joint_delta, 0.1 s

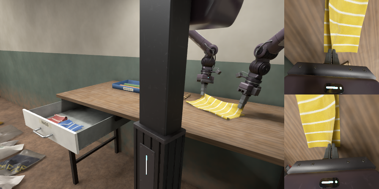R joints 76 24 -125 84 -44 5 76, 406 -95 901, -16 19 -97, 95 -25 -20, 2. L joints 73 20 -118 60 -59 14 29, 475 160 899, -23 -9 -97, -95 25 20, 2. Torso joints 945. Base. Camera -515 -378 1202, 62 73 -28, 76 -65 0

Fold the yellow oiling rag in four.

R490491500474501517490498 L491478494461497517489498
